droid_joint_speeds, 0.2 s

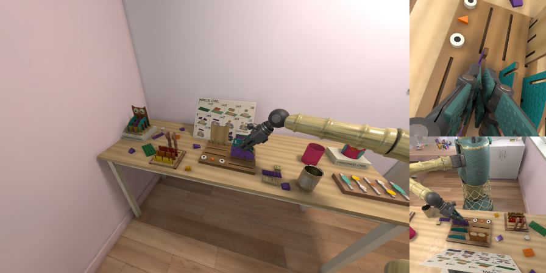R joints 118 70 63 112 115 56 -31, 712 -306 115, 24 51 -82, 90 -43 0, 5. Torso joints 481. Base. Head -8 33. Camera 139 -13 571, 83 -11 -54, -14 -99 0

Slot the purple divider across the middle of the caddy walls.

[0.21, -0.17, 0.02, 0.07, -0.12, -0.02, 0.63, 1.00, 0.000, 0.000, 0.000, 0.00, 0.00, 0.00]
